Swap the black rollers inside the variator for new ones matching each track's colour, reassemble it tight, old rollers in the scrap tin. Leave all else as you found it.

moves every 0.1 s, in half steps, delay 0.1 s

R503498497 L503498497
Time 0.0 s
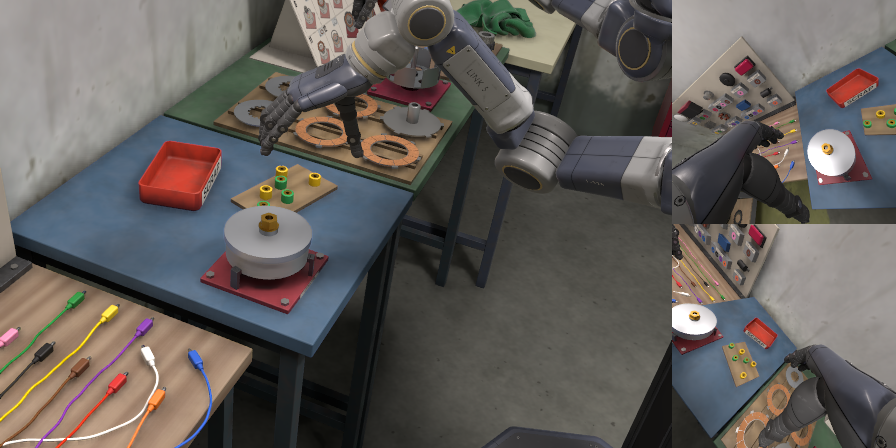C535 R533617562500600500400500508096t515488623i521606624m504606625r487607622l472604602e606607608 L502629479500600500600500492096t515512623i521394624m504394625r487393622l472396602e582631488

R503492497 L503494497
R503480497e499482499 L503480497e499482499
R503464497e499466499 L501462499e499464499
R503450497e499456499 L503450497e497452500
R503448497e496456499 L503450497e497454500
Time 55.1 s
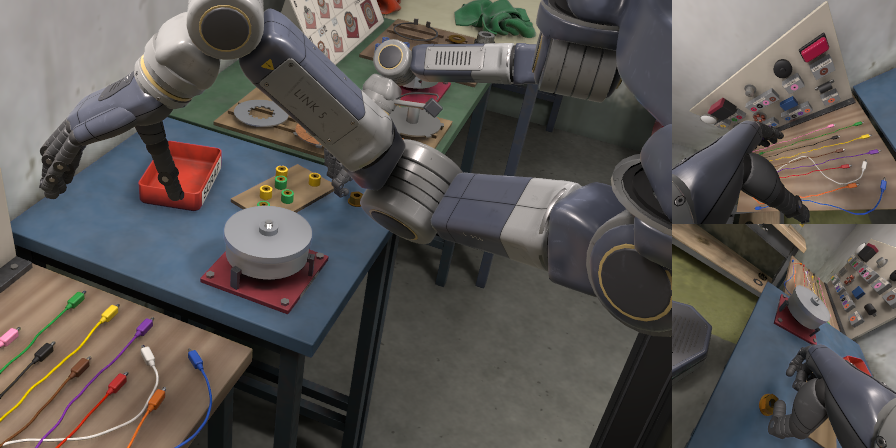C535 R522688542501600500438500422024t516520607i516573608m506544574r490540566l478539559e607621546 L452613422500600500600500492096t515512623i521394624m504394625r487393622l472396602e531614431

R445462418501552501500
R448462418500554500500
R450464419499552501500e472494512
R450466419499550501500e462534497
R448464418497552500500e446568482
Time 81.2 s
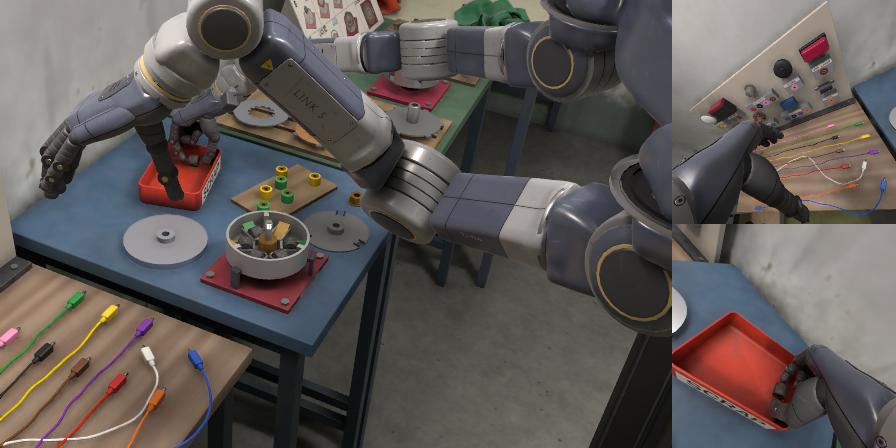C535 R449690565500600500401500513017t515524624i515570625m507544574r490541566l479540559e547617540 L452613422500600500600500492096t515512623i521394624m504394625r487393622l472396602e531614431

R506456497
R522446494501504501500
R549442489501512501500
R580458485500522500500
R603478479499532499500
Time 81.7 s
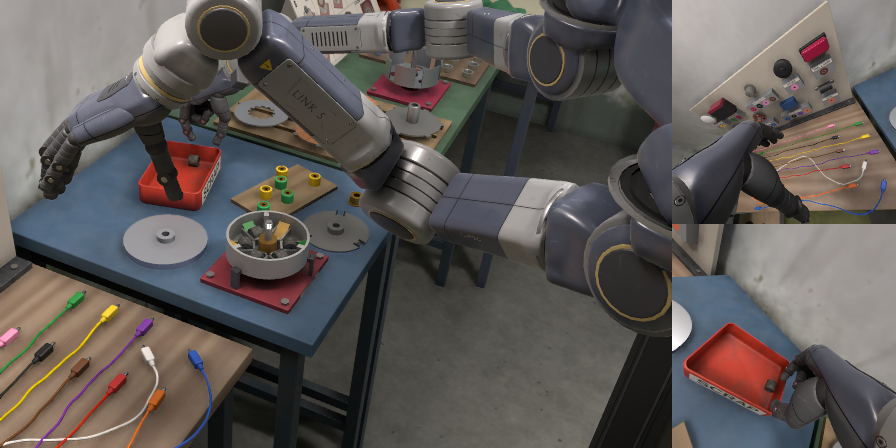C535 R456678564500600501402499520017t515524624i515570625m506543574r490540566l479540559e556611548 L452613422500600500600500492096t515512623i521394624m504394625r487393622l472396602e531614431

R610490474499538499500e594470529
R611496473499540499500e588482517
R611498473499540499500e587498508
R611498476499540499500e586510499
R607502477500536500500e585516492
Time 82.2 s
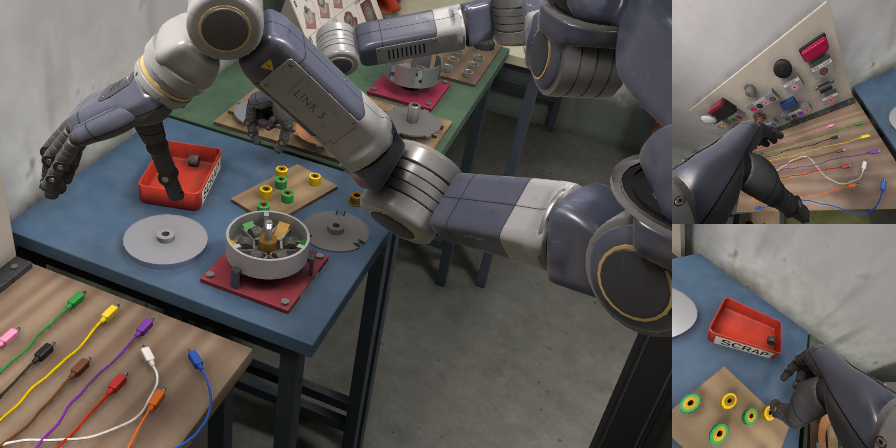C535 R486676558500600500415500553017t515524624i515570625m506543574r490540566l479540559e583605555 L452613422500600500600500492096t515512623i521394624m504394625r487393622l472396602e531614431

R603508479500532500500e577522485
R583520482499524499500e560526483
R553534487499514499500e536528485
R527534492
R510522495
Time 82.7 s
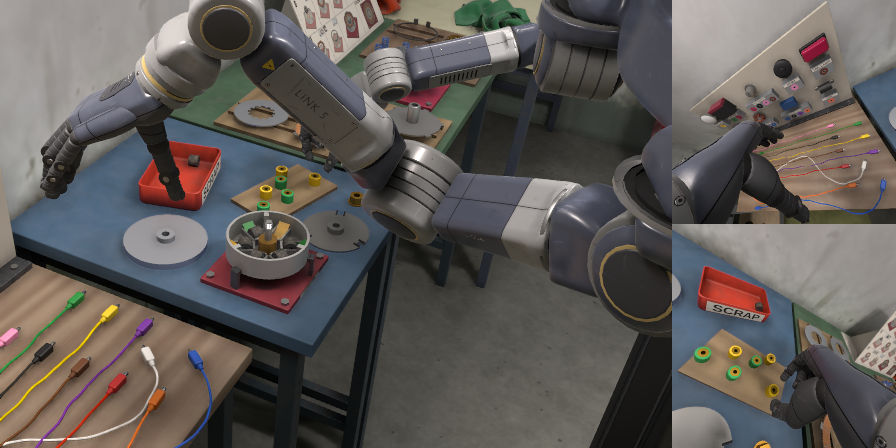C535 R508681554499600500429500570017t515524624i515570625m506543574r490540566l479540559e602611551 L452613422500600500600500492096t515512623i521394624m504394625r487393622l472396602e531614431

hold
R501502499
hold
hold
hold
hold
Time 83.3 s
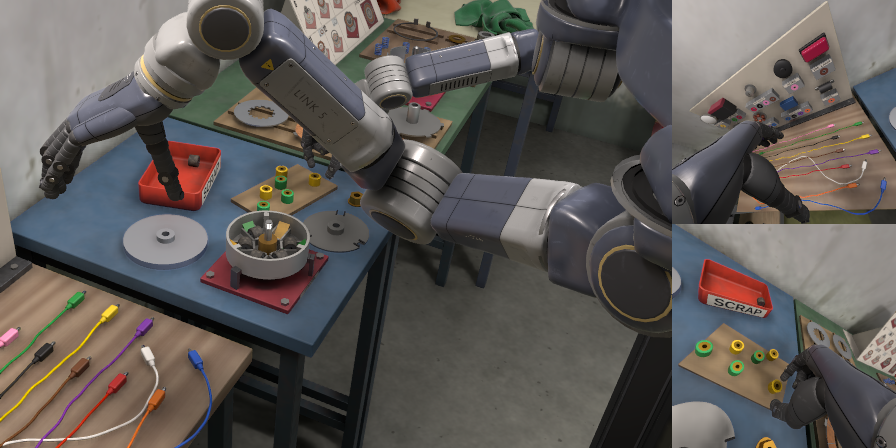C535 R508683554500600500429500570017t515524624i515570625m506543574r490540566l479540559e603613550 L452613422500600500600500492096t515512623i521394624m504394625r487393622l472396602e531614431

hold
R500498500
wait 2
R507510498
R510520498
R507520498
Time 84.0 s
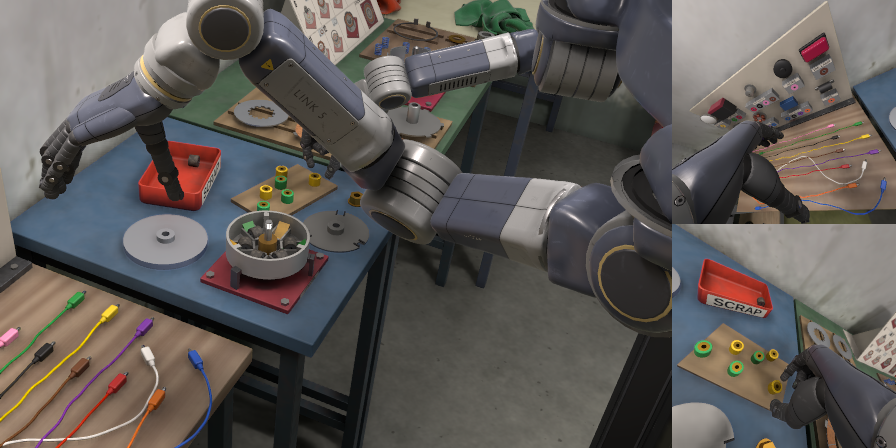C535 R508684554500600500429500570017t515524624i515570625m506543574r490540566l479540559e603613550 L452613422500600500600500492096t515512623i521394624m504394625r487393622l472396602e531614431

R503516500
R497510503
R494510506i499501501
R492512509
R490514510i499503501
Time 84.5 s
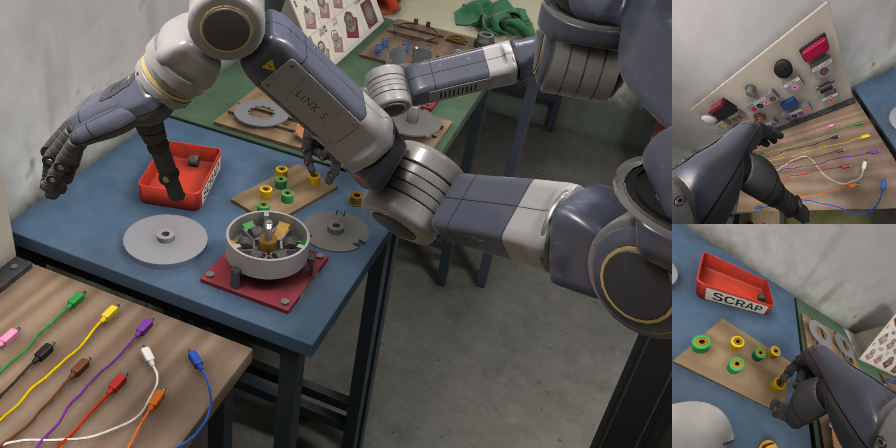C535 R508687555499600501429499570016t515524624i516568625m506543574r490540566l479540559e603615549 L452613422500600500600500492096t515512623i521394624m504394625r487393622l472396602e531614431

R490510510
R492508509i500498500
R490504510
R486498512e479490508
R490496507e483490506
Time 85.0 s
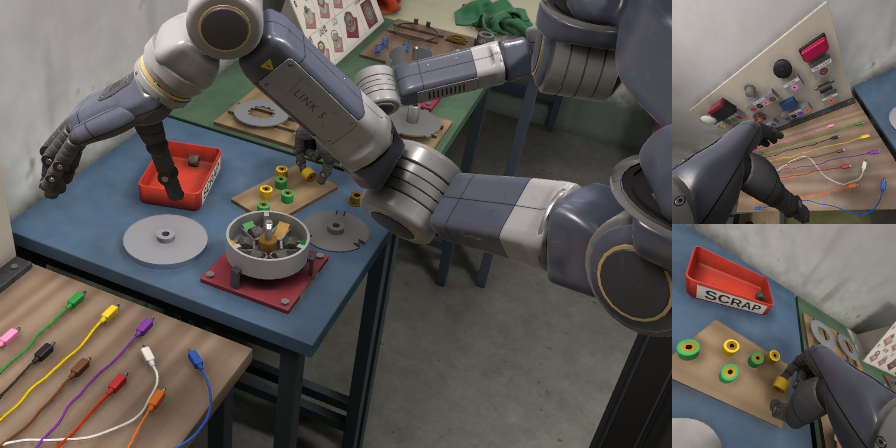C535 R505690559500600500429500570018t515524624i515571626m506543574r490540566l479540559e599616550 L452613422500600500600500492096t515512623i521394624m504394625r487393622l472396602e531614431

hold
hold
hold
hold
R500498497500514500500t500503500i500496499
R497498497500526500500i501494499r500500499
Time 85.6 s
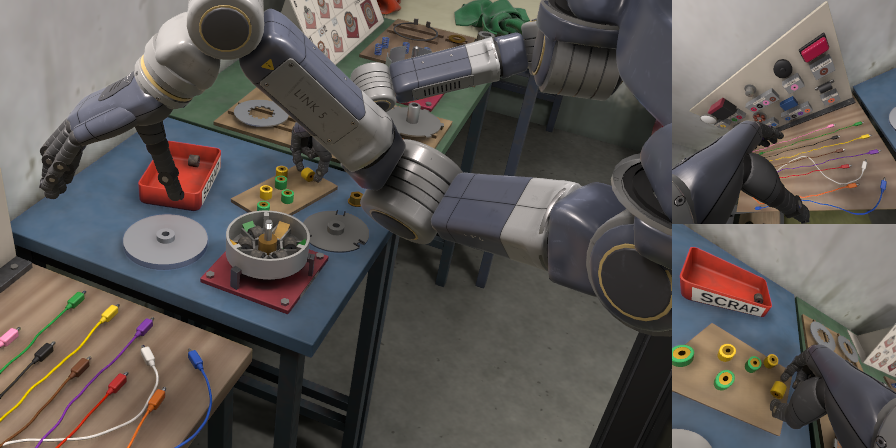C535 R503690560500600500430500571018t515524624i515570626m506543574r490540566l479540559e598615551 L452613422500600500600500492096t515512623i521394624m504394625r487393622l472396602e531614431

R497498497500520500500t500502501i500495500r500501500
Rt500503500i500496500r500501500
R501498499t500504500i500496500r500500501
Rt500505500i501496500r500499500
Ri500497500
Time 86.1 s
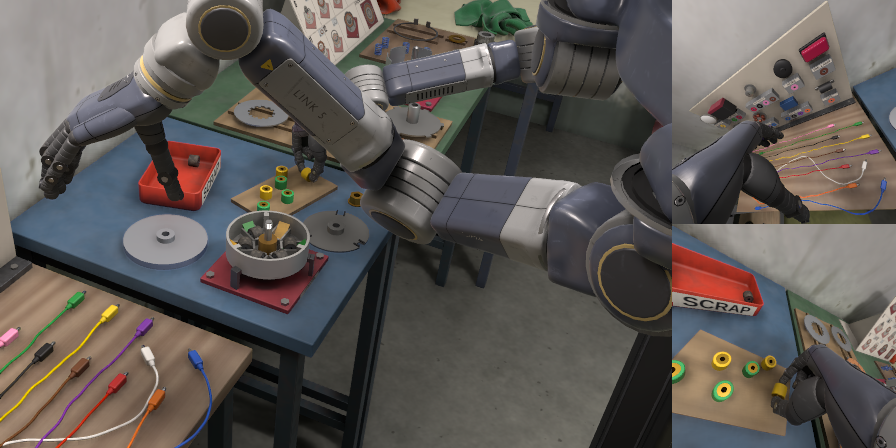C535 R502690560500600500438500579009t515529624i515563625m506543574r490541566l479540559e595618550 L452613422500600500600500492096t515512623i521394624m504394625r487393622l472396602e531614431

Rt500501500
Rt500505498i500494498m500500499r500500499
Rt501509497i502490497m500500497r500500497l500500497
Rt501511497i502489497
Rm500500497r500500497l501500497
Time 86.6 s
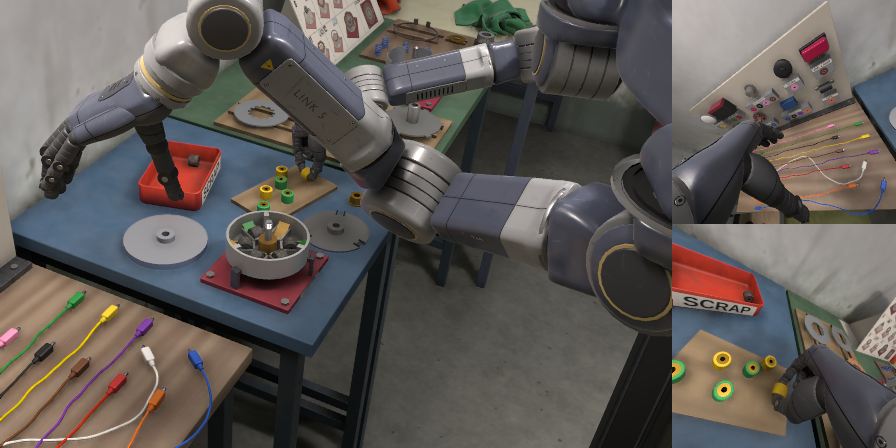C535 R502690560500600500438500579005t515532624i516560625m506544572r490540564l479540557e595618550 L452613422500600500600500492096t515512623i521394624m504394625r487393622l472396602e531614431

R501494499i501490497m500500497r500500497l501501498
R501490499m500500497r500500497l501501498
R501486499m500500497r500500497l500500498
R501486499m500500497r500500497l500500498
hold
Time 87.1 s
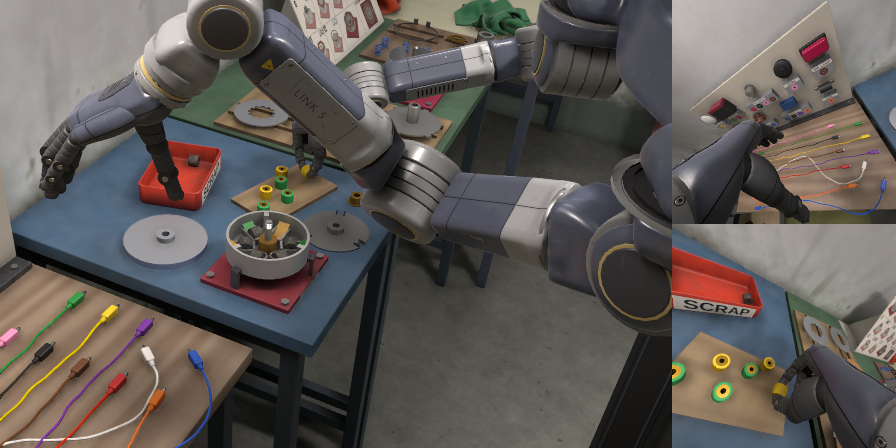C535 R502688560500600500438500579005t515532624i516560625m507544568r490540560l479540554e595617550 L452613422500600500600500492096t515512623i521394624m504394625r487393622l472396602e531614431

R503496497t500509497m500500497r500501498l500501498
hold
Ri501491497m500500497r500501498
R501496499t501510498i502490497m500501498r500501499l500501499
R501486499
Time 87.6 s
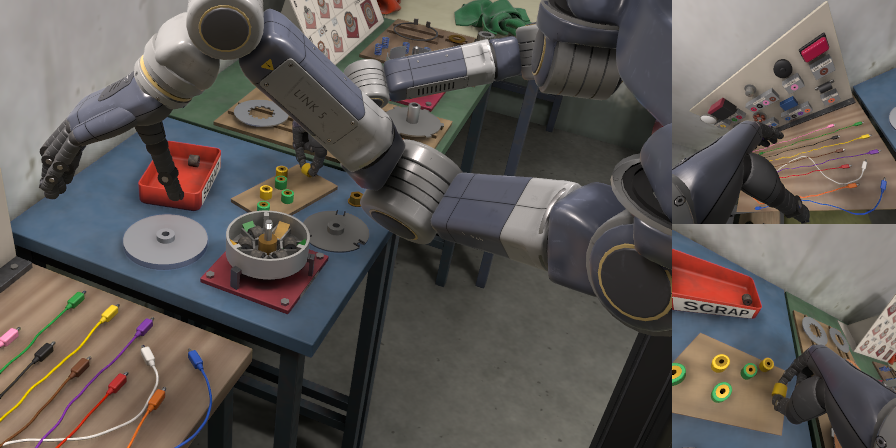C535 R502687560500600500438500579005t515532624i516560625m507544564r490541557l478541552e596617550 L452613422500600500600500492096t515512623i521394624m504394625r487393622l472396602e531614431

R500474494t501510497r499502499
R498458479500496500500e495478509
R495446456501492499500t501508498i501492497e489472512
R488450425501484501500t501507498e483480509
R483462401500474500500t501508498e475488506
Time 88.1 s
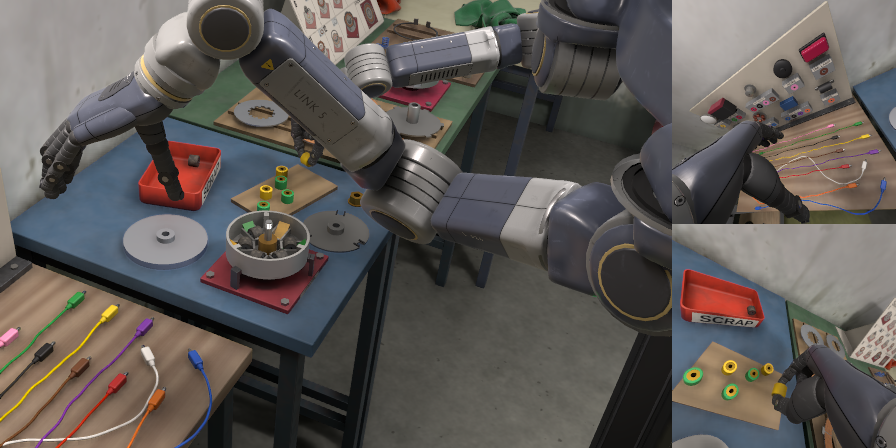C535 R501678554500600500435500576005t515532624i516560625m507545563r490543556l478542551e595613552 L452613422500600500600500492096t515512623i521394624m504394625r487393622l472396602e531614431

R482470392500470500500t501510497i501491497e465494505
R482472392500470500500i501490497e458496504
R483476390500470500500t501511497e451498503
R481476389500470500500e442502500
R481478389500470500500e433502498
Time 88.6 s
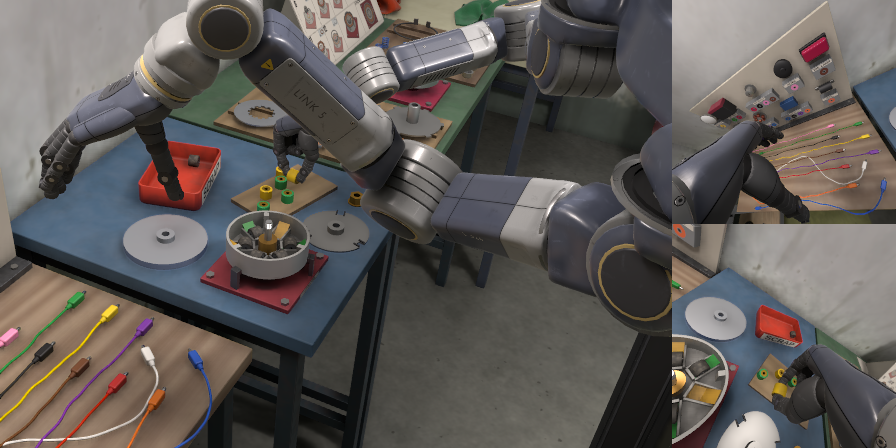C535 R496670524500600501416500555005t515532624i516560625m507545563r490543556l478542551e586611553 L452613422500600500600500492096t515512623i521394624m504394625r487393622l472396602e531614431

R483484393499472499500e432506493
R486506413499482499500e437514488
R491528437500490500500
R496536466
R500532489
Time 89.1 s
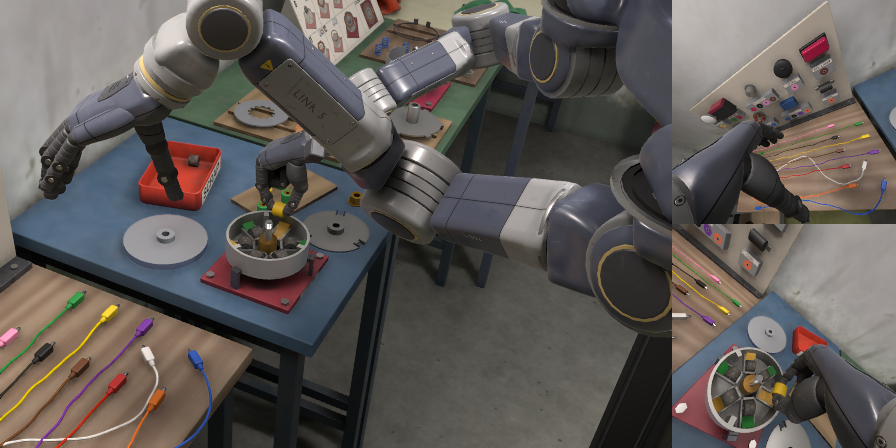C535 R492672501501600501408500539005t515532624i516560625m507545563r490543556l478542551e569614551 L452613422500600500600500492096t515512623i521394624m504394625r487393622l472396602e531614431

R501524499499500501500
R503514500
hold
R501500499
hold
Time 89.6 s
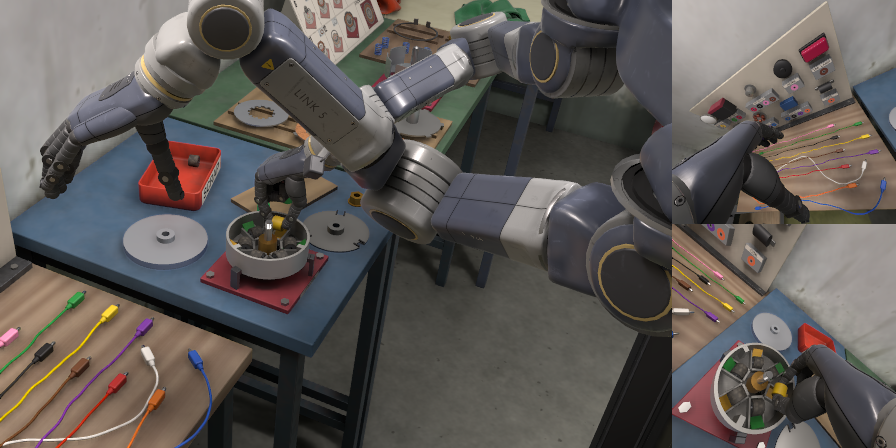C535 R492677501500600500408500539005t515532624i516560625m507545563r490543556l478542551e569618549 L452613422500600500600500492096t515512623i521394624m504394625r487393622l472396602e531614431

hold
R503504497
R503510497500502500500
R503514497
R501518499
R501516499
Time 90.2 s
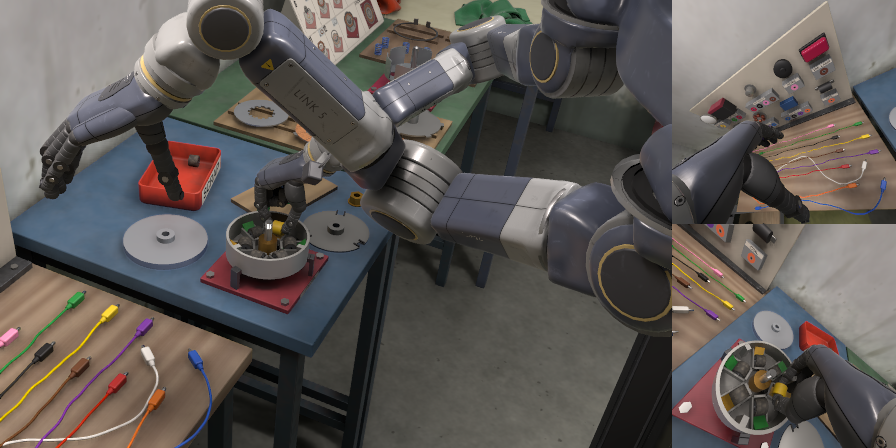C535 R492679501500600500408500540005t515533624i516560625m507545563r490543556l478542551e569619549 L452613422500600500600500492096t515512623i521394624m504394625r487393622l472396602e531614431

R501510499
hold
R503502497
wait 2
Rt501505499i501495499
R503500497t500501500i500500501e493494502
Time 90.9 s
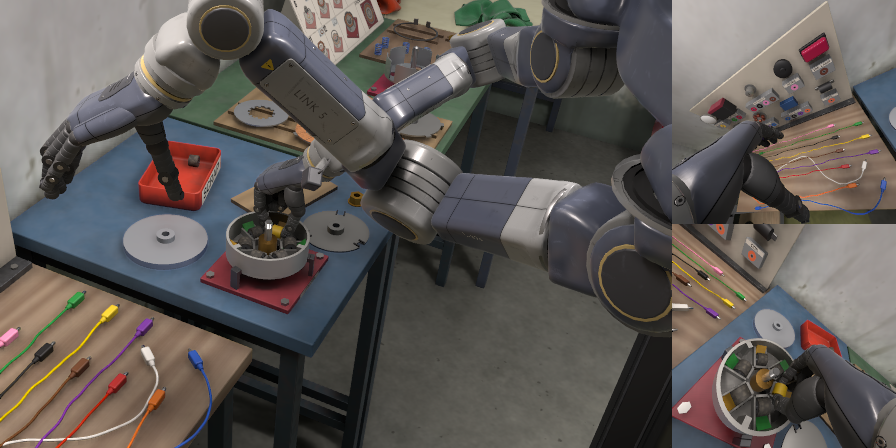C535 R491681501500600500408500540005t515532624i516560625m507545563r490543556l478542551e570620548 L452613422500600500600500492096t515512623i521394624m504394625r487393622l472396602e531614431

R503498497t500499500i500502500
R501496499t500498500i500503500
R501490499t500496500i500504499
R503480497
R503468497i499503500m500500502r500498502l500499501
